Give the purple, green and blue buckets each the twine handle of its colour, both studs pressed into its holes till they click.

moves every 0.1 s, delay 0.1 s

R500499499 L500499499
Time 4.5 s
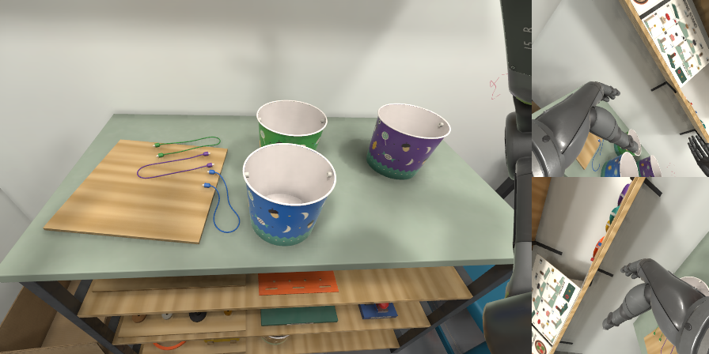C543 R513486358416491553552515584096t515488623i521606624m504606625r487607622l472604602e592544319 L417516304575502566566489426096t515512623i521394624m504394625r487393622l472396602e385590248

R501496498 L500496498e498497497
R501488496e498493500 L501489497e496489491
R501479495501500500500e497485498 L501479496501500500500e495480485
R501472495e496479498 L501472496e496473484
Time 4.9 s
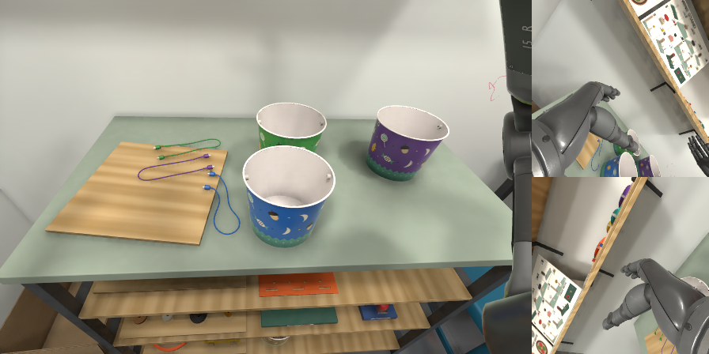C542 R513486359416491553552515584096t515488623i521606624m504606625r487607622l472604602e591545320 L417516305575502566566489426096t515512623i521394624m504394625r487393622l472396602e383591248

R501469497e495476497 L500469497e496468486
R500472499e496477497 L500473499e498472488
R500478501e499480496 L500478500e500477489
R499479501e500480496 L500479500e501478489
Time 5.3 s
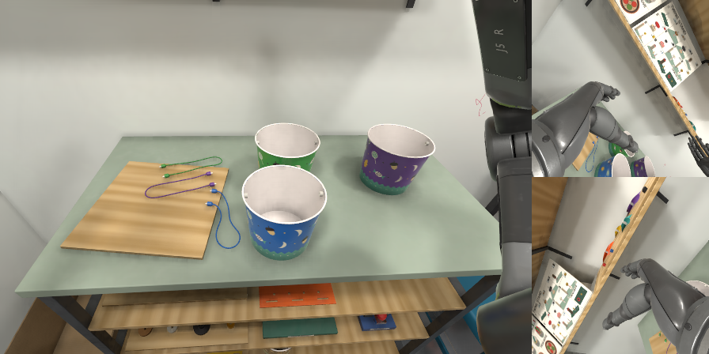C540 R510485364416491553551514585096t515488623i521606624m504606625r487607622l472604602e587546325 L415515309575502566566490426096t515512623i521394624m504394625r487393622l472396602e379589248

R500478500e500479496 L500478500e500477489
R499478500e499479497 L500478500e500476489
R499481500e500481497 L499481500e500478488
R499486501e502485497 L499486500e500483487
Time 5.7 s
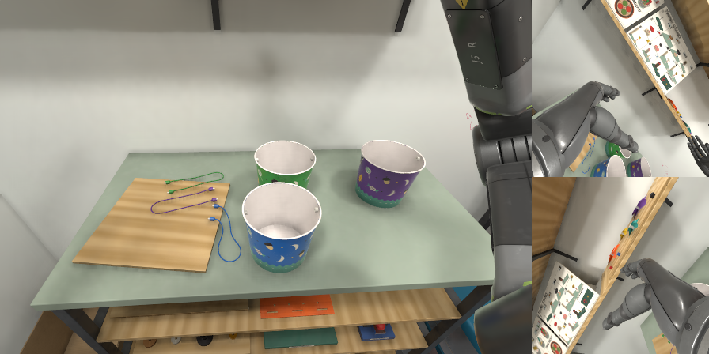C538 R508487368416491553551515585096t515488623i521606624m504606625r487607622l472604602e585548327 L413517314575502566566490426096t515512623i521394624m504394625r487393622l472396602e378590247

R500494501499500500500e501493498 L499494501499500500500e498491490
L500499500
hold
R500498499
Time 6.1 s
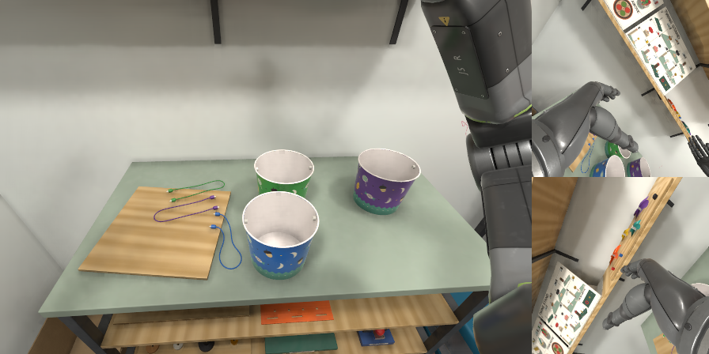C537 R507490370416492553551515584096t515488623i521606624m504606625r487607622l472604602e585549328 L412520316575502566566489426096t515512623i521394624m504394625r487393622l472396602e377591245

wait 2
Lm500502500
Li498500500m500519499r500511501l500502501
Li496500500m500544485r500542494l502524507
Li495500500m502555462r502563467l506554496
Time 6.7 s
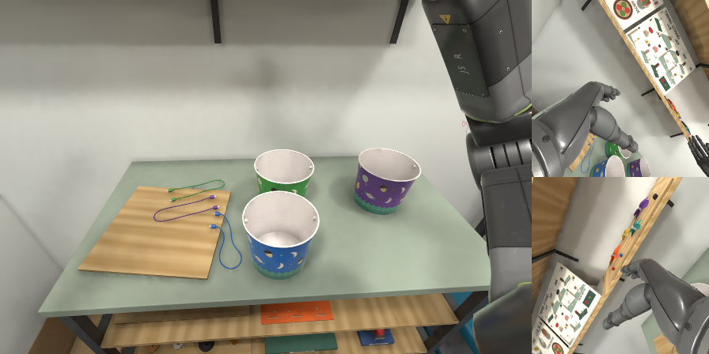C537 R507489370416492553551515584096t515488623i521606624m504606625r487607622l472604602e585549328 L412519316575502566566489426096t515512623i521394624m504399625r487396622l472396603e377590245

Lm502541456r503551448l507561468
Li498500500m502518469l505539455
Ll501511465
Lm500501494l500499484
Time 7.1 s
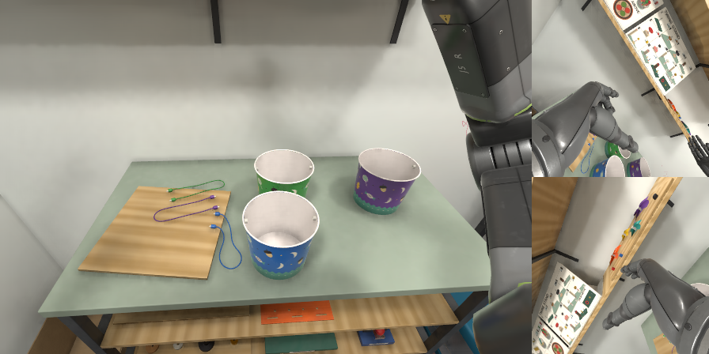C537 R507489370416492553551515584096t515488623i521606624m504606625r487607622l472604602e585549328 L412519316575502566566489426072t515512623i516396624m506456582r490460575l479462577e377590245

Lm500500495r500500495l500499493
Rm500498500
Ri498500500m500481499r500489501l500498501
Ri496500500m500456485r500458494l502476507
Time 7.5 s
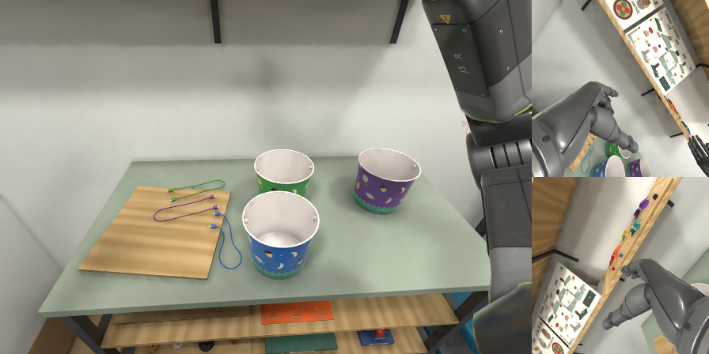C537 R507489370416492553551515584096t515488623i521606624m504606625r487607622l472604602e585549328 L412519316575502566566489426072t515512623i516395624m506456575r490460567l478461560e377590245

Ri495500500m502445462r502437467l506446496
Rm502459456r503449447l507439468
Ri498500500m502482469r502476456l505461455
Rl501489465
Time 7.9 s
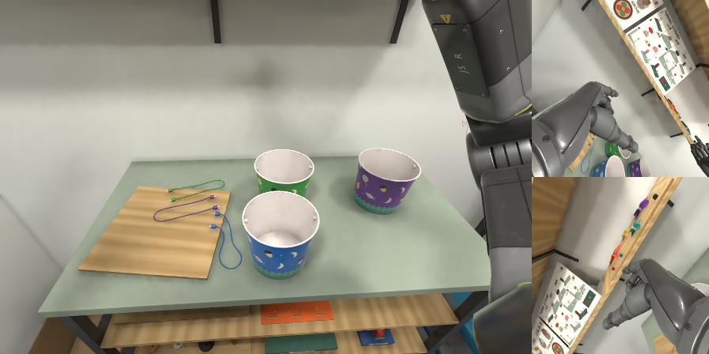C537 R507489370416492553551515584073t515488623i516605624m505548591r489543591l477550598e585549328 L412519316575502566566489426072t515512623i516395624m506456574r490460566l478461559e377590245

Rm500499494r500500496l500501484
Rm500500495r500500498l500501494
Rr500501496l501500497 B504503500
B514511500
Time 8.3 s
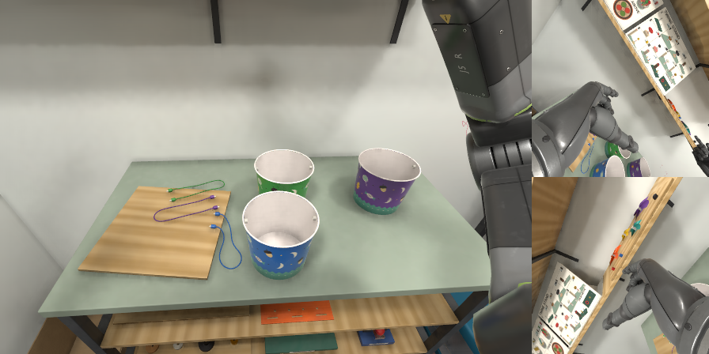C537 R507489370416492553551515584072t515488623i516605624m506544576r490539570l478539561e585549328 L412519316575502566566489426072t515512623i516395624m506456574r490460566l478461559e377590245

Rr500500498 B528521499
Rr500500499 B537528499
B540530499
B535527500
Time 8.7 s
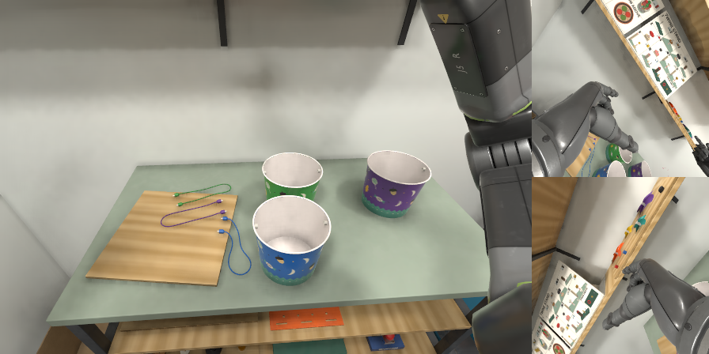C537 R507489370416491553551515585072t515488623i516605624m506544574r490540567l479539560e582549330 L411519316575502567566489426072t515512623i516395624m506456574r490460566l478461559e375591246

B525519500
hold
hold
hold
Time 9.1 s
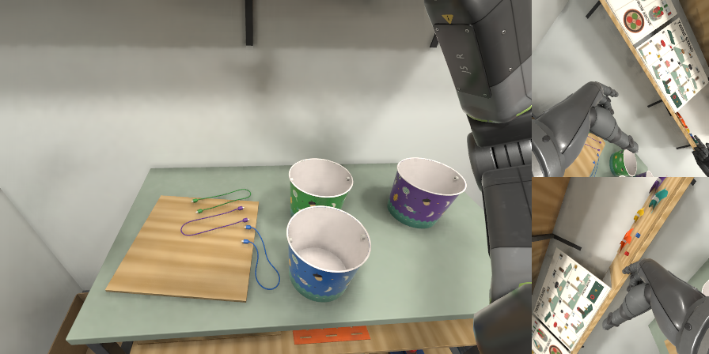C538 R508490369416492553552515584072t515488623i516605624m506544574r490540566l479539560e589549326 L413520315575502566566488426072t515512623i516394624m506456574r490460566l478461559e380590243

hold
hold
hold
hold
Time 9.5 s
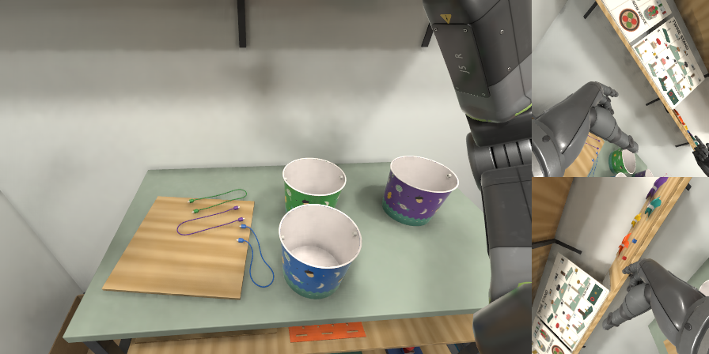C537 R507489370416491553551515585072t515488623i516605624m506544574r490540566l479539560e584549329 L412519316575502566566489426072t515512623i516394624m506456574r490460566l478461559e376590246

hold
hold
hold
R500499499 L500500501500499502500
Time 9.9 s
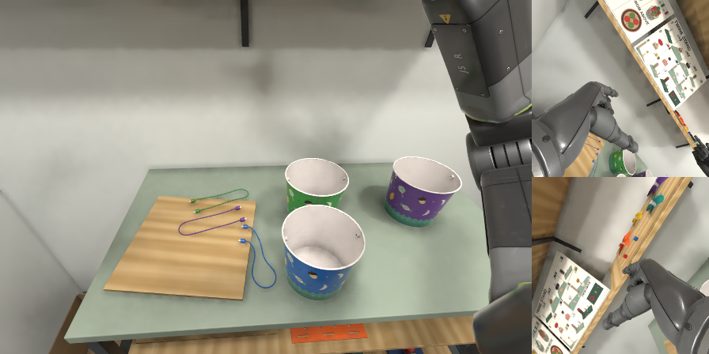C537 R507489370416492553551515584072t515488623i516605624m506544574r490540566l479539560e585549328 L412519316575502566566489426072t515512623i516394624m506456574r490460566l478461559e377590245

L499502505500498505500
L500503509501496509500e495494495
L500506513501494514500e491490490
L500509515502492520500e489487487
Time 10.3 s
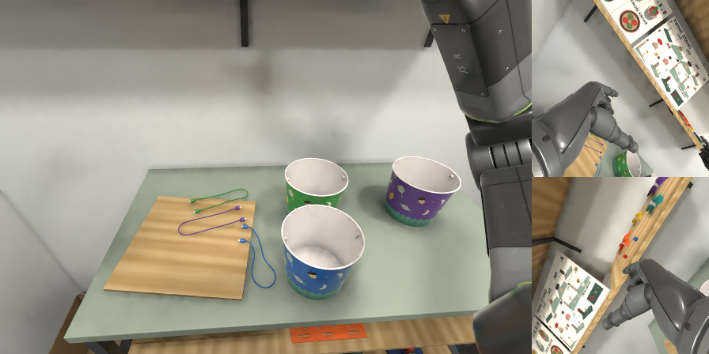C537 R507489370416492553551515584072t515488623i516605624m506544574r490540566l479539560e585549328 L412520318573507568569493428072t515512623i516394624m506456574r490460566l478461559e376589244

L498513518502490524500e488485486
L496517520502490528500e488483484
L493521520501489532500e487481481
L490524518501490535500e488481479
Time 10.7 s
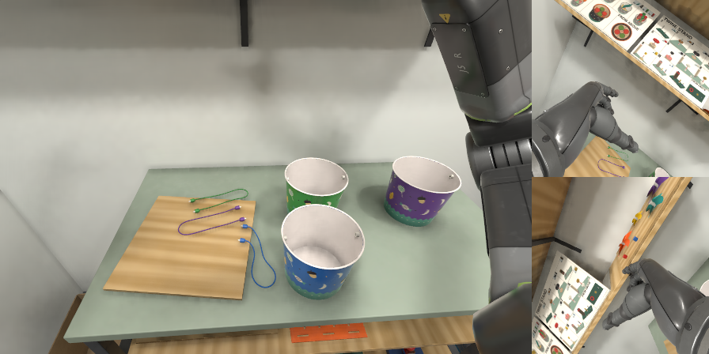C537 R507489370416492553551515584072t515488623i516605624m506544574r490540566l479539560e585549328 L411526326558526577575518437072t515512623i515394624m506456574r490460566l478461559e371583239

L488527515500491536500e488481477
L486530512499492536500e489482475
L484532509498493536500e491482476
L483532505497495534500e492485475
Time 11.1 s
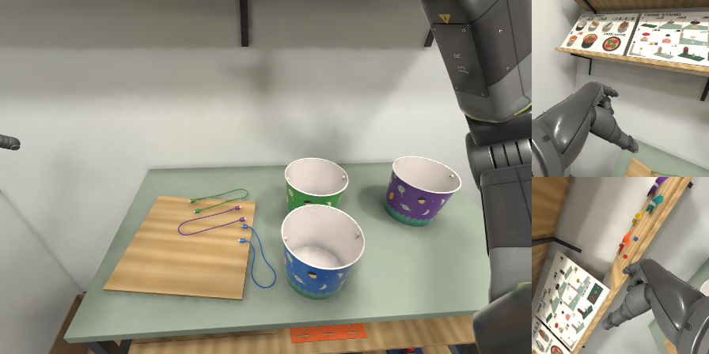C537 R507489370416492553551515584072t515488623i516605624m506544574r490540566l479539560e585549328 L405538333529548583565554446072t515512623i515394624m506456574r490460566l478461559e367576230

L483531502497496531500e493487476
L484529499496497527500e494489477
L486525497496498523500e497491483
L489520497496499518500e497493485
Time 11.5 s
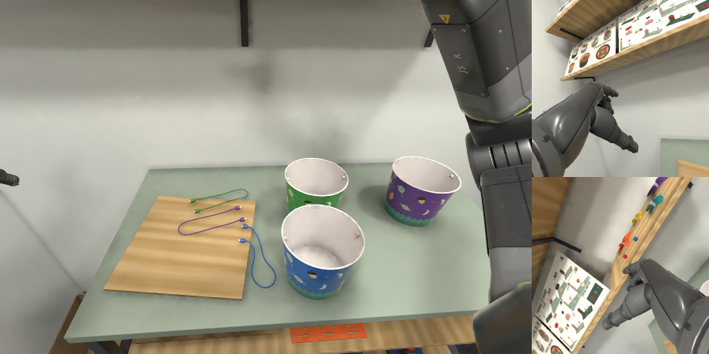C537 R507489370416492553551515584072t515488623i516605624m506544574r490540566l479539560e585549328 L397551334501558581539575446072t515512623i515394624m506456574r490460566l478461559e364570221

L492514497498500512500e499495489
L496507498499500507500
hold
L501500499
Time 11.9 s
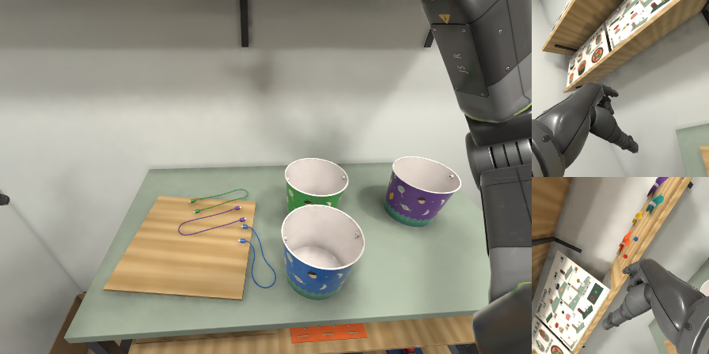C537 R507489370416492553551515584072t515488623i516605624m506544574r490540566l479539560e585549328 L393558334488560579525579444072t515512623i515394624m506456574r490460566l478461559e363569216

hold
L500499499
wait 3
L500498499
hold
hold
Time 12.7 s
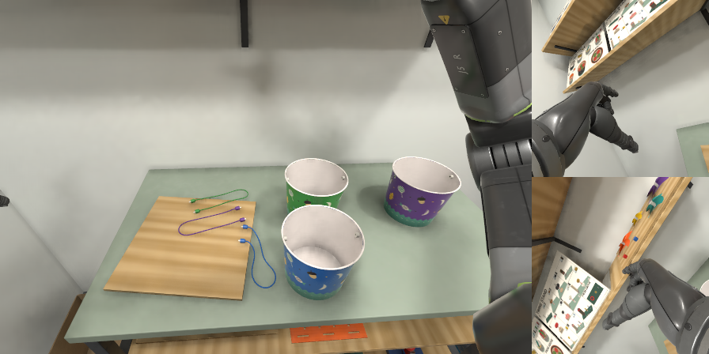C537 R507490370416492553551515584072t515488623i516605624m506544574r490540566l479539560e585549328 L393558333488560579525579444072t515512623i515394624m506456574r490460566l478461559e363569216

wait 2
R499500499499499501500
R494502497498496502500
R488505495497493503500e501502500
R482508493495489505500e503502499
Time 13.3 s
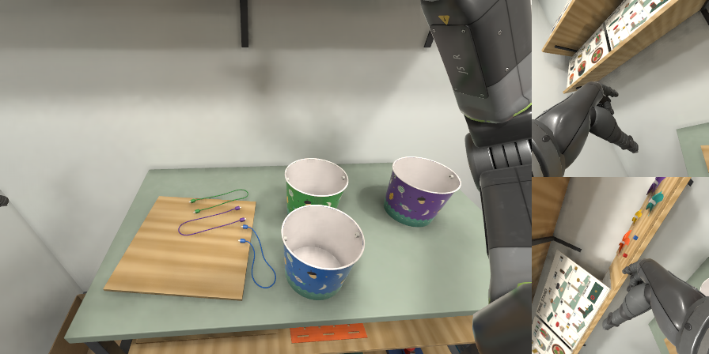C537 R506490370415491551549517585072t515488623i516605624m506544574r490540566l479539560e585550328 L393558333488560579525579444072t515512623i515394624m506456574r490460566l478461559e363569216

R477511490493486508500e504502498
R473513486490482510500e503506499 L501499499
R470515482486479512500e504507499
R468517478482477515500e505506498
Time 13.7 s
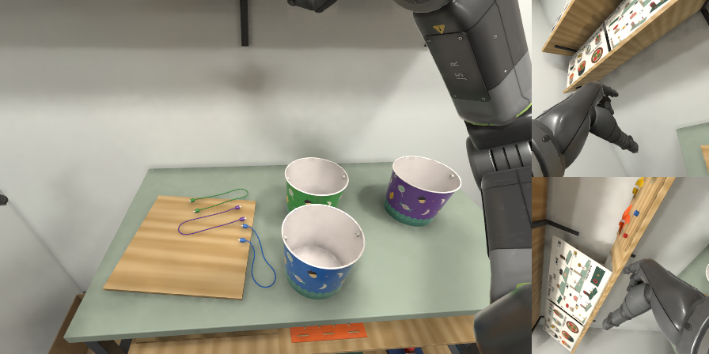C537 R497494366408487536531529590072t515488623i516606624m506544574r490540566l479539560e586551328 L393558333488560579525579444072t515512623i515394624m506456574r490460566l478461559e363568216

R468518474478475517500e505508498
R468517469473474519500e505507498
R472514466469473521500e506507497
R476513466464473522500e506509497
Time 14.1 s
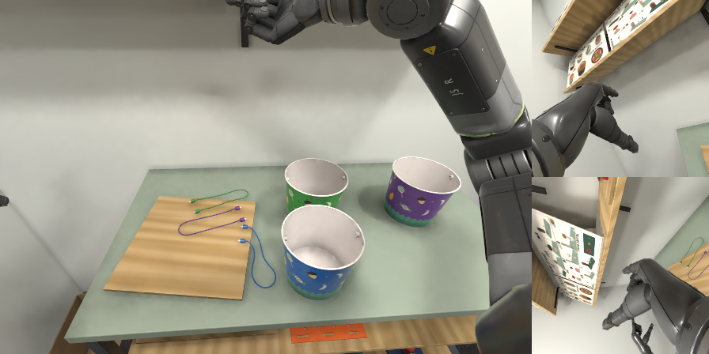C537 R484501355405471511492558581072t515488623i515606624m506544574r490540566l479539560e587553327 L393558333488560579524579444072t515512623i515394624m506456574r490460566l478461559e363569216

R481509466458473524500e505509497
R486504469452474525500e506510497
R492500475448475525500e507509496
R497497483444476525500e507510496
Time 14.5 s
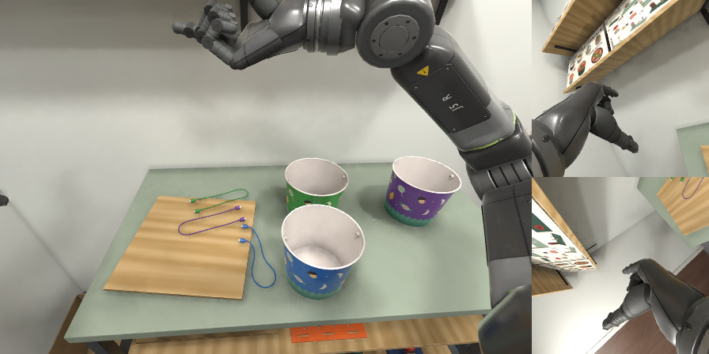C537 R476503342417444503447580530072t515488623i515606624m506544574r490540566l479539560e589557326 L393558333488560579525579444072t515512623i515394624m506456574r490460566l478461559e363568216

R502496492442478525500e506511496
R505497502439481525500e505510496
R508499513437483524500e507509495
R510504523436485524500
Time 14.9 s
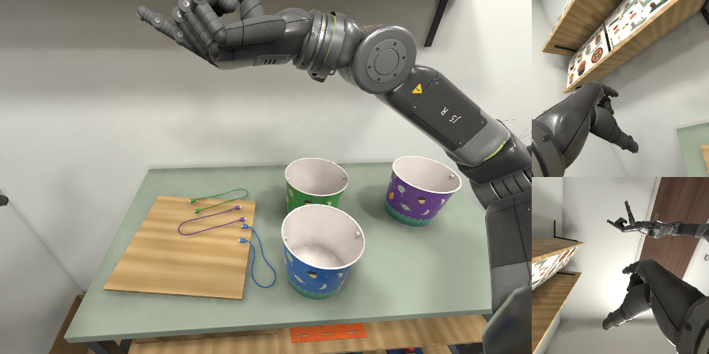C537 R477502340435431533425548454072t515488623i515606624m506544574r490540566l479539560e592560325 L393558333488560579525579444072t515512623i515394624m506456574r490460566l478461559e363568216

R511511531437488523500
R511519536437490522500
R511527539440494521500
R512535540440497521500
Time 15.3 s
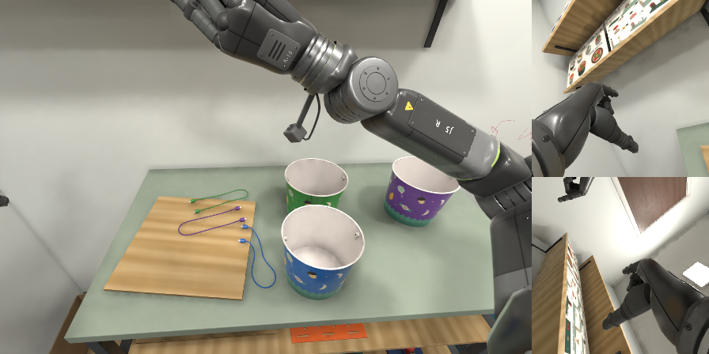C537 R481507353444460573433470432072t515488623i515606624m506544574r490540566l479539560e595563323 L393558333488560579524579444072t515512623i515394624m506456574r490460566l478461559e363569216

R513542538444500519500
R513547534448502517500
R513550529452504515500e504504496
R513549523457506514500e505502496
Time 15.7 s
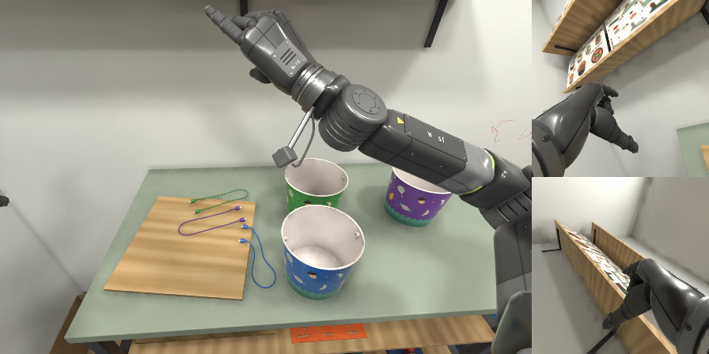C537 R486525369447510584451416479072t515488623i515606624m506544574r490540566l479539560e597567321 L393558333488560579525579444072t515512623i515394624m506456574r490460566l478461559e363569216

R513547517461507512500e505501496
R512544512466507509500e505502496
R510538508472507507500e503502498
R509532505478506505500
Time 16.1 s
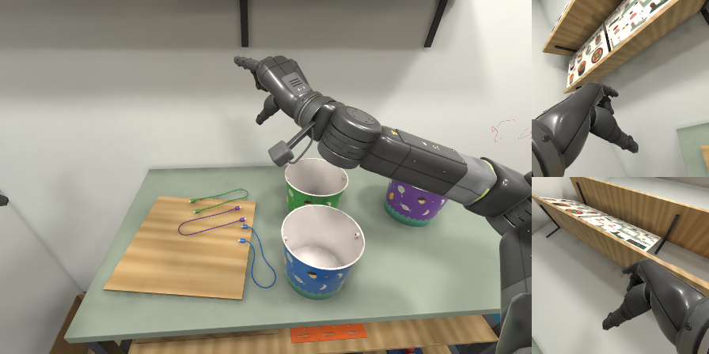C537 R491546376448545573467411532072t515488623i515606624m506544574r490540566l479539560e599568319 L393558333488560579524579444072t515512623i515394624m506456574r490460566l478461559e363568216

R507524503483505504500
R505516501489504502500
R503507500494502501500
hold
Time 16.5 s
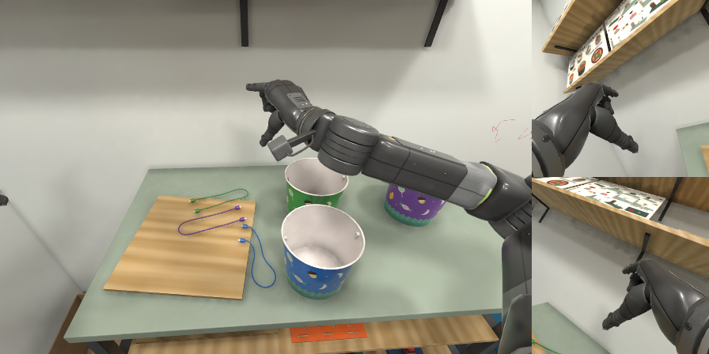C537 R494557377450559563475420555072t515488623i515606624m506544574r490540566l479539560e599568318 L393558333488560579525579444072t515512623i515394624m506456574r490460566l478461559e363568216

hold
R500499499
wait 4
R500498499
hold
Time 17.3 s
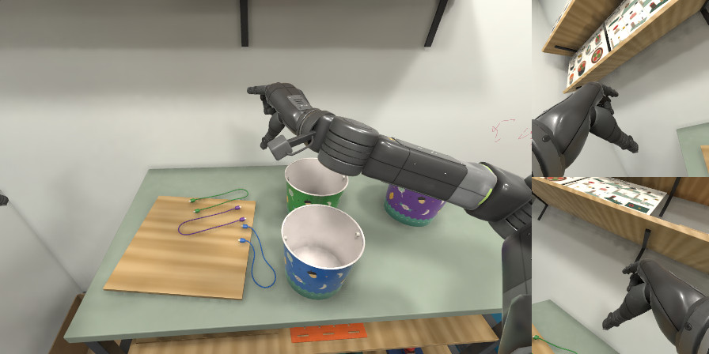C537 R494558377450560562475421557072t515488623i515606624m506544574r490540566l479539560e599568318 L393558333488560579524579444072t515512623i515394624m506456574r490460566l478461559e363568216

hold
hold
R495506502498500499500t500504501i500496501 L495506497t500496501i500504501
R488514505495500497500t500507501i500493501 L489514494t500490501i500509501
R477528509490500494500t500511501i500492501 L480526490t500489501i500511501
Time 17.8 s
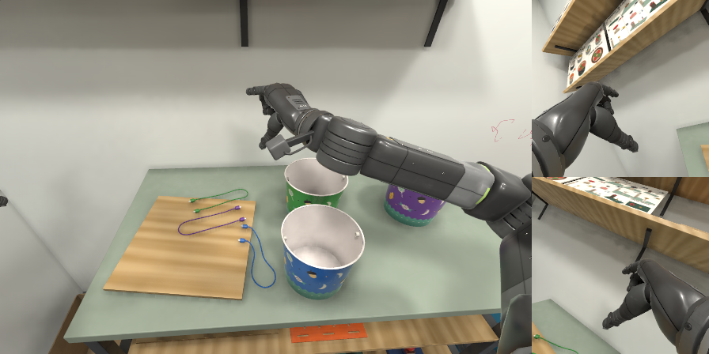C537 R493559378451562561475423558068t515490624i516603625m506544574r490540566l479539560e599569319 L391559333488560579524579444068t515510624i516397625m506456574r490460566l478461559e363569216

R469537513487500492500i500491500e468505521 L475532489t500488500i500513497
R463546516484501491500t500509500i500488495e461506523 L476531490499500500500t500490495i500513489
R460549517482501490500t500510494i499487489e455506523 L483522492t499488488i500514483
R459551517482500490500t500512487i500488484e452507521 L492510496t501488483i501511486
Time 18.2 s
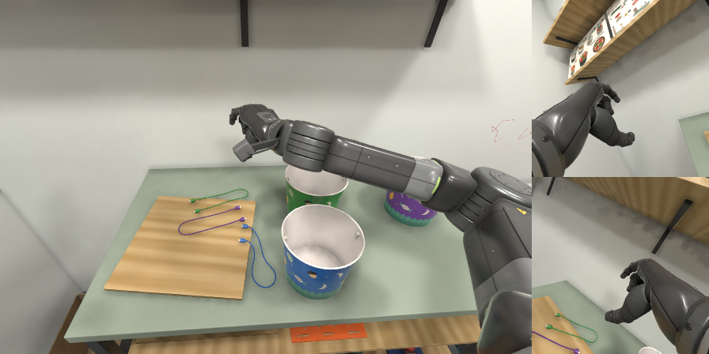C537 R481576383459577548468438572049t515502624i516588623m506544574r490540566l479539560e587571327 L383571329488560579524579443043t515494622i516416618m506456574r490460566l478461559e364570206

R460552518482500490500t501512484i500495491e449504519 L498503498t501491487i501510493
R463549517483501490500t501509487i501494493e449504515 Lt501489493i501510499
R463547517483501490500t501511493i501494497 Lt501490498i501511500
R463548516483500490500i502489498 Lt501489499i501505500
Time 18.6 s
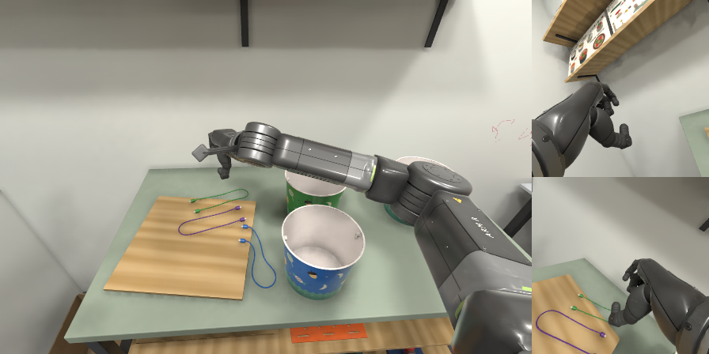C537 R465597389471592527461463584029t517517608i516577609m506544574r490540566l479539560e568573334 L381573328488561579524579443023t516481607i517430608m506456574r490460566l478461559e364570203

R462551517483500490500t500508500i501490500 Lt501492499i501504499
R463550516484501491500i500498500 Lt500501499i501504498m500500499r500499499
R467548515485501492500t500502499i500497498m500500499r500500499l500500499 Li500502500m500500501
R476543511489500494500t500497500i500496500m501500500r500501500 Lt500500501m500500501
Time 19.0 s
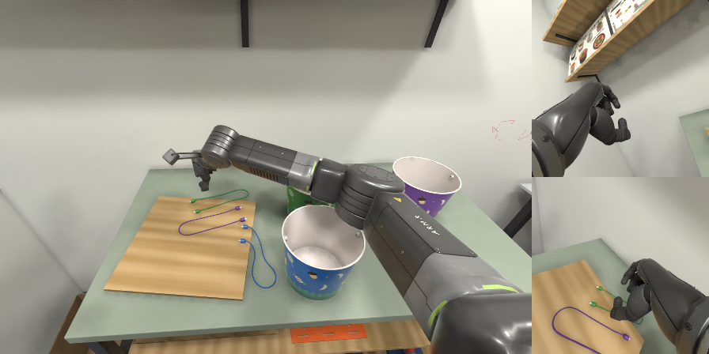C537 R451618395484599504458489590015t517526607i517569608m506544574r490540566l479539560e543576336 L382573328488561579525578443013t517474606i518436607m506456574r490460566l478461559e364570203

R486538507493500496500t501501500m500500501 Lt500497500m500500501
R495529503t500503500m500500501 Lt501496500r500500501
R500519501i500499500 Lt500496498i500505498m500500499r500501500
Rt500502499i500498499 Lt501492497i502510496m500500497r500500497l501500498
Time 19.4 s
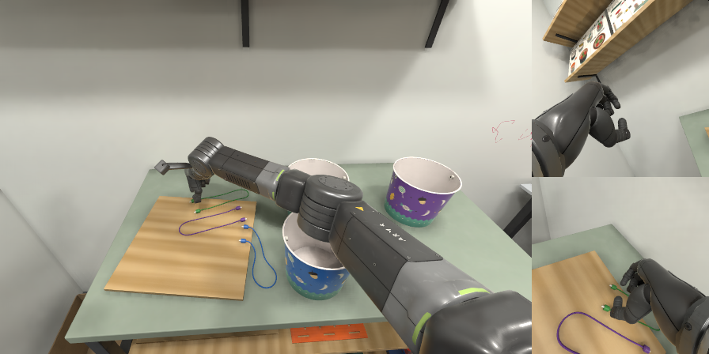C537 R445632398489599495457500590012t517527606i517565608m506544574r490541566l479539559e526579332 L382573328488561579525578443011t517472606i518436608m506457575r490459566l478461559e365570203

R501503500t501506498i502492497m500500498r500500498l500500499 Lt500499500i500501500m500499500r499500500l501500500
R501499500t501500500i500499500m500500499r500499500l500500501 Li499496501m500500501r500500501l500500501
Rt500501501i499502501m500500501l500500501 Li499494502r500500502
Rt500499501i499504501m500500501r500500501
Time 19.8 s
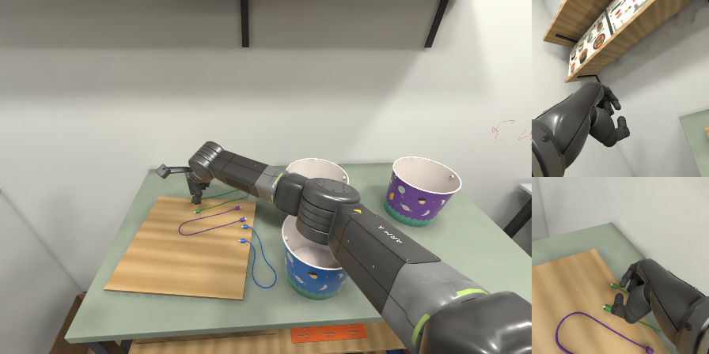C537 R445633398489599495458500591007t518530605i518561607m506544573r490540566l478539559e525580332 L382573328488561579525579443007t518469606i518438607m506456574r490460566l479461559e364570203

hold
hold
R502499500 L503498500
R503498500
hold
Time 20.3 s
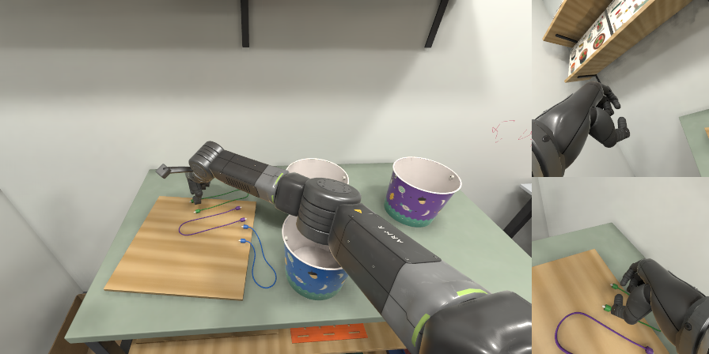C537 R445633398489599495458499591009t518530606i518564608m506544574r490540566l478539560e526580332 L382573328488561579525579443009t518470606i518436607m506457574r490460566l478461560e364570203

hold
R501499499
hold
R500500500
R500502501
R498504503
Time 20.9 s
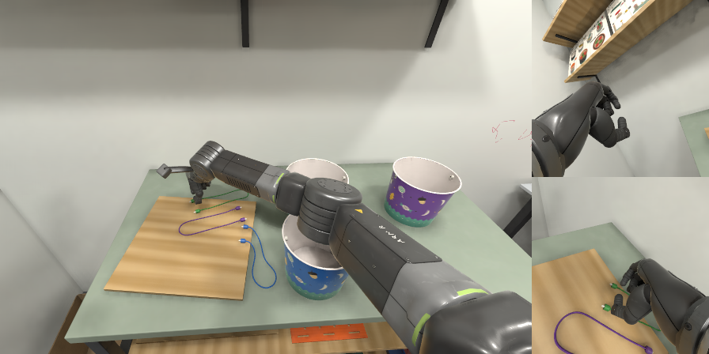C537 R446633398489599495458499591009t518530606i518564608m506544574r490540566l478539560e526580332 L382573328488561579525579443009t518470606i518436607m506457574r490460566l478461560e364570203

R497508506
R496511508500499500500
R496514508
R497514506500499500500
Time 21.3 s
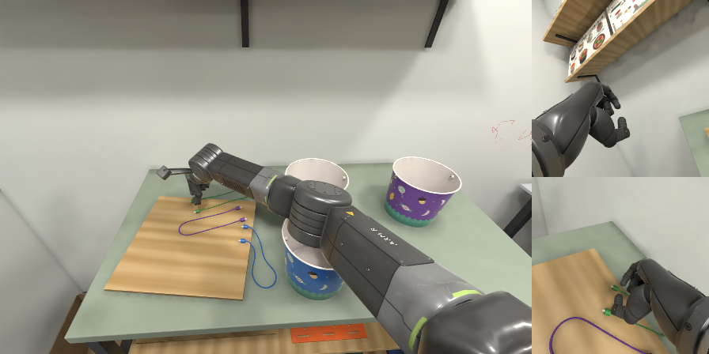C537 R444637400489599495457500590009t518530606i518564608m506544574r490540566l478539560e520580330 L382573328488561579525579443009t518470606i518436607m506457574r490460566l478461560e364570203

R499513503
R501510501
R501508499500500500500
R501504499
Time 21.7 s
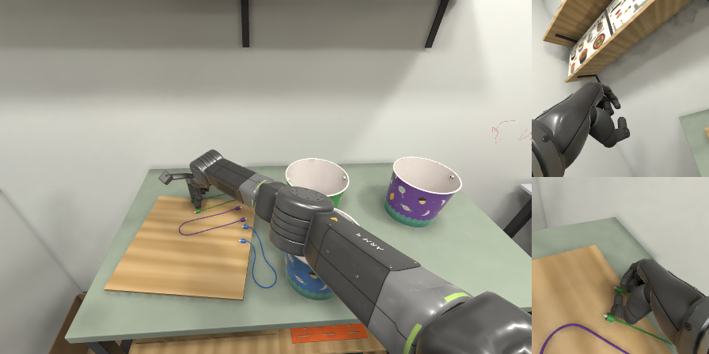C537 R443642402489599495456500590009t518530606i518564608m506544574r490540566l478539560e513581327 L382573328488561579525578443009t518470606i518436607m506457574r490460566l478461560e365570203

hold
R501503499
hold
Ri500501501
